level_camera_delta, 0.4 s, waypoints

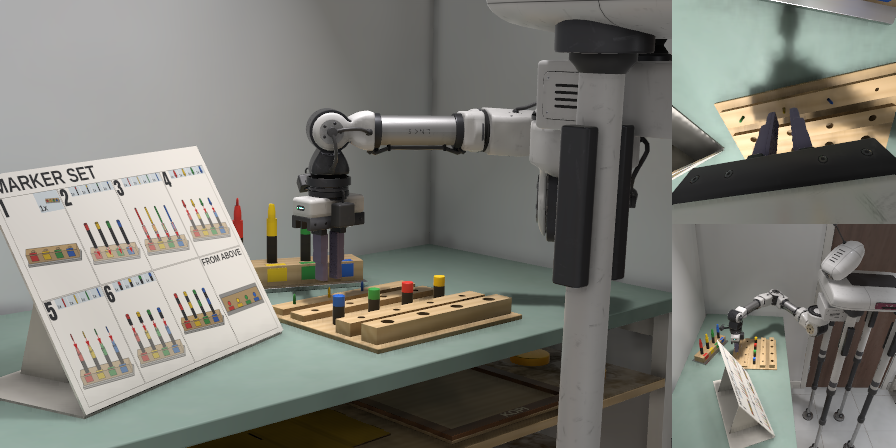R -10 370 1715, 0 100 -1, 76 1 65, 18. Base. Camera 429, 0 17 99, 100 -1 0

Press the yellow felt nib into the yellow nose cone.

R499522500 B500500500
